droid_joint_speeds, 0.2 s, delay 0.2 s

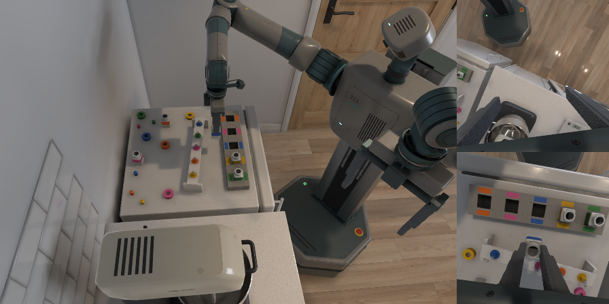R joints 129 68 -125 124 -79 83 -95, 468 -385 1002, 1 0 -100, 55 83 0, 27. L joints 146 32 -114 81 -46 106 -135, 538 234 1351, 0 0 -100, 0 100 0, 128. Torso joints 674. Base. Camera 993 278 1940, -41 -45 -79, -77 64 3

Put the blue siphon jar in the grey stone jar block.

[-0.40, 0.02, 0.18, 0.25, -0.28, -0.08, 0.31, 0.87, 0.00, 0.00, 0.00, 0.00, 0.00, 0.00, 0.00, 0.00, 0.002, 0.000, 0.000, 0.00]
